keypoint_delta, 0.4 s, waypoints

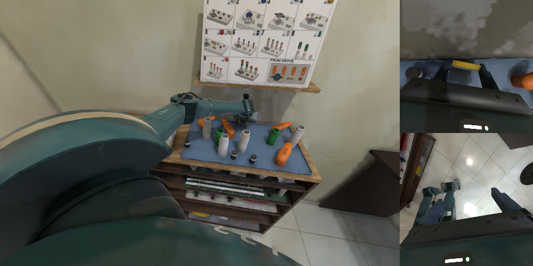R 427 273 -194, 0 100 0, 65 0 -76, 110. L 257 474 659, 26 73 63, 92 0 -39, 59. Base. Head 49 41. Camera 530, 0 66 75, 100 0 0

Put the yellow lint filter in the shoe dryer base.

R500500500 L416445372499465536516465525 B500500500 E499500
